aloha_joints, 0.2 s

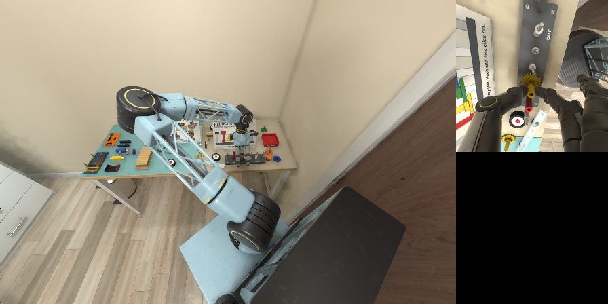R joints -20 63 -78 128 -109 -66 -69, 437 -300 886, -4 2 -100, -85 52 5, 8, tips 0 -18 175, 30 94 177, 0 13 178, -30 95 176. Torso joints 488. Base. Camera 0 155 1635, 50 -41 -77, -63 -78 0
[-0.355, 1.097, -1.368, 2.243, -1.896, -1.144, -1.212, 0.05, 0.000, -0.018, 0.175, 0.030, 0.094, 0.177, 0.000, 0.013, 0.178, -0.030, 0.095, 0.176, 0.488, 0.000, 0.000, 0.000]

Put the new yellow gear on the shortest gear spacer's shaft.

[-0.348, 1.107, -1.352, 2.245, -1.876, -1.135, -1.221, 0.00, 0.000, -0.005, 0.170, 0.030, 0.094, 0.177, 0.000, -0.008, 0.168, -0.030, 0.095, 0.176, 0.487, 0.000, 0.000, 0.000]
